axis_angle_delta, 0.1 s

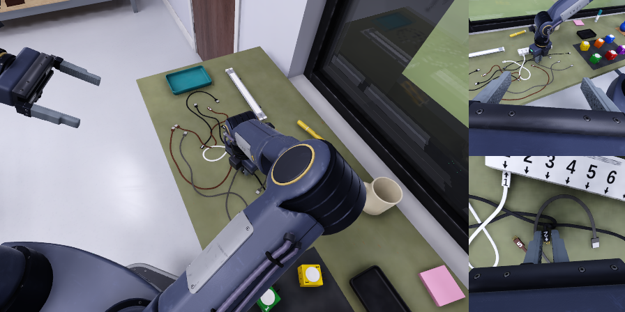R 550 -211 16, 10 -6 -99, -46 -89 1, 14. L 416 106 326, 26 -84 -48, -95 -31 3, 110. Camera 164 -292 702, 52 16 -84, 33 -94 3

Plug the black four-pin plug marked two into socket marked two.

right position: 0.1 -0.1 -0.3; rotation: 0.49 0.87 -0.02 5.4
left position: 0.0 0.0 0.0
